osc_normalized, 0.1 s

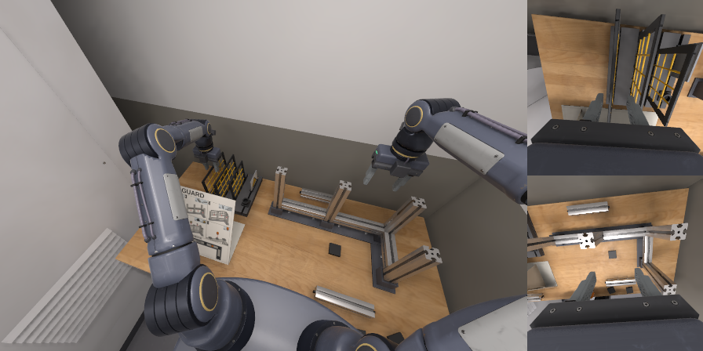R 491 -200 401, 0 0 -100, 0 -100 0, 70. L 563 448 187, 0 0 -100, 1 -100 0, 42. Base. Camera 48 25 839, 63 20 -75, 31 -95 0

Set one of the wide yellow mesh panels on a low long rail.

[0.000, 0.000, 0.000, 0.000, 0.000, 0.000, -0.27, 0.001, 0.000, -0.042, 0.000, 0.000, 0.000, 0.24, 0.000, 0.000, 0.000]
